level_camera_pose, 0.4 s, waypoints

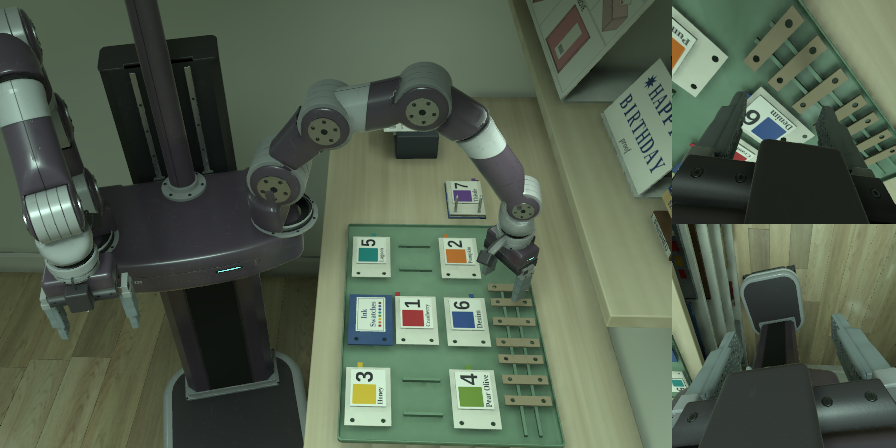R -382 813 654, 0 100 0, -98 0 -18, 94. L 308 1030 916, -1 100 1, 55 2 -84, 74. Base. Camera 1122, -2 69 73, 100 3 0
R404703414500600500402500482094 L577758479499600501555502416074 B500500500

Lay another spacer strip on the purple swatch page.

R404703413500600500402500482094 L580762441499600501517501401074
